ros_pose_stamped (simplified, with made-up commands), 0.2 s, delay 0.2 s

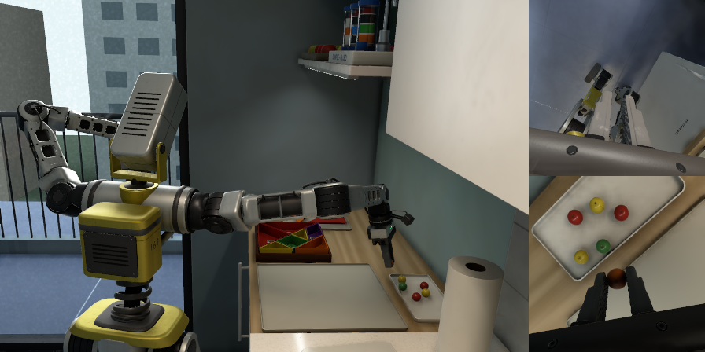R 252 -688 99, -7 -27 -96, -96 28 0, 23. L 321 159 220, 0 1 -100, 42 -91 -1, 14. Base. Camera -997 -528 697, 95 17 -27, 19 -98 2
right_pose: {position: {x: 0.2521, y: -0.6878, z: 0.0993}, orientation: {x: 0.596, y: -0.791, z: 0.085, w: 0.111}}
right_gripper: {position: 0.0234}
left_pose: {position: {x: 0.3207, y: 0.1595, z: 0.2200}, orientation: {x: -0.977, y: -0.213, z: 0.000, w: 0.003}}
left_gripper: {position: 0.0140}
base: {forward: 0.0000, left: 0.0000, turn_left: 0.000}

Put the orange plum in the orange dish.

right_pose: {position: {x: 0.3121, y: -0.6125, z: 0.0990}, orientation: {x: 0.556, y: -0.819, z: 0.078, w: 0.113}}
right_gripper: {position: 0.0215}
left_pose: {position: {x: 0.3208, y: 0.1594, z: 0.2200}, orientation: {x: -0.977, y: -0.213, z: 0.000, w: 0.002}}
